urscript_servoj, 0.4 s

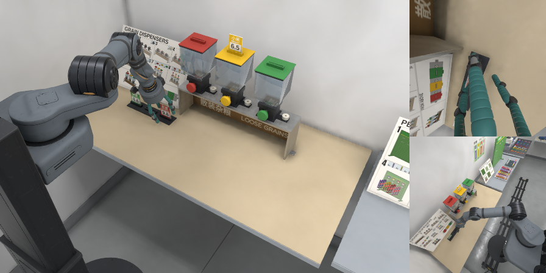R joints 28 -56 98 54 -42 17 89, 668 119 51, 32 0 -95, -48 -86 -16, 80. Torso joints 976. Base. Camera -329 -772 1164, 60 40 -69, 55 -84 -1
servoj([0.4939, -0.9730, 1.7095, 0.9378, -0.7272, 0.2897, 1.5509])
rq_move(96)
set_torso([0.976])
set_base([0.000, 0.000, 0.0000])

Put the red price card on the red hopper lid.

servoj([0.5073, -0.9880, 1.7118, 0.9345, -0.7325, 0.2849, 1.5608])
rq_move(126)
set_base([0.000, 0.000, 0.0001])
